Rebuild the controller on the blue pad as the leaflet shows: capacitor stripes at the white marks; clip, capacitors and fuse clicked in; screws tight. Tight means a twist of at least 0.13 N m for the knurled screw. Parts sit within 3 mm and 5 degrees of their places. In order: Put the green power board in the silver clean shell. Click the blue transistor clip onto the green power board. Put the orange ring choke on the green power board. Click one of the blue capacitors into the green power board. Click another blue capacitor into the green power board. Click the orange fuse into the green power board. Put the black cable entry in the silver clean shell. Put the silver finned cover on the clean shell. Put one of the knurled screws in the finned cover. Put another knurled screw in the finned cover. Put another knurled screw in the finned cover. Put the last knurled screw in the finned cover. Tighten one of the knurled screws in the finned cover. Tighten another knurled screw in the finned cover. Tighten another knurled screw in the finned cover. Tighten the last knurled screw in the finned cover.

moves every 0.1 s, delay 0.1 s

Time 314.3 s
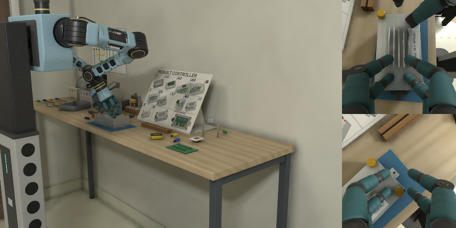C512 R432591706550586504507500400027t518478631i519522631m481523631r481477631e462509670 L414592735539582458427500432017t518516631i519484631m481484631r481516631e332508783

R500500501
hold
hold
hold
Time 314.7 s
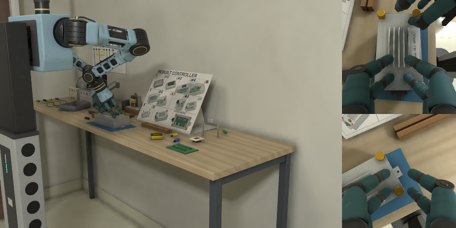C512 R432591707548587513526501403027t518478631i519522631m481523631r481477631e464506668 L414592735539582458427500432017t518516631i519484631m481484631r481516631e332508783

Rm500493500r500507500 Lr500510503
Rm500483495r500516495
Rm500483494r500517494
Rm500483493r500517493
Rm500483493r500517493 Lm500499501
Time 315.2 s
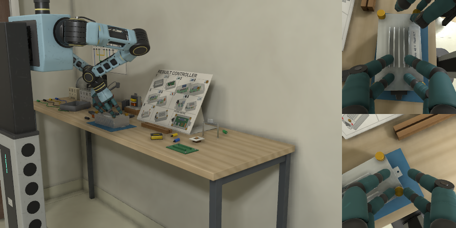C512 R432591707548587513526501403027t518478631i519522631m481514629r481486629e464506668 L414592735539582458427500432017t518516631i519484631m481484631r481516631e332508783

hold
hold
Rm500484492
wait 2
R500500499500512500500 Lm500498501
R500500498500525500500e494509506
R500500497500544500500
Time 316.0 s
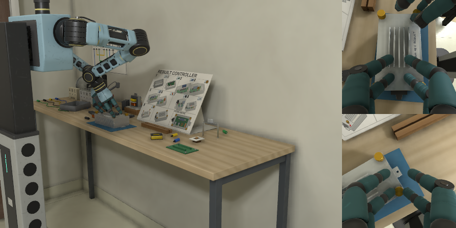C512 R432591707549587510519501402027t518478631i519522631m481514629r481486629e463507669 L414592735539582459427500431017t518516631i519484631m481484631r481516631e332508783

R500500496500559500500 Lr500509504
R499500495499569500500
R498500495499573500500
R497500495499574501500 Lm500498501
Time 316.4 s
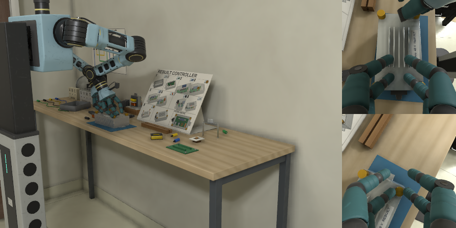C512 R431591705544587477454500411027t518478631i519522631m481515629r481486629e460513670 L414592735539582459427500431017t518516631i519484631m481484631r481516631e332508783

R496500496500574500500e500519489
R496500497500574500500e504515484
R495500498500574500500e508513478
R495500499500574500500e511514471
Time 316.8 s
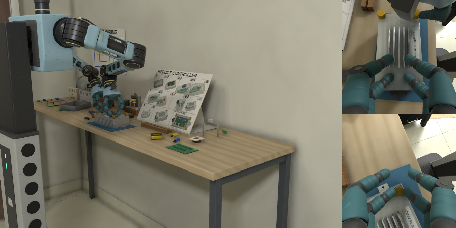C512 R429592703511587452403500477027t518478631i519522631m481515629r481486629e460521667 L414592735539582458427500432017t518516631i519484631m481484631r481516631e332508783

R495500500500574500500e514513464
R496500501500575500500e516511457
R496500502500575501500e516509451
R497500503500575501500e515507445
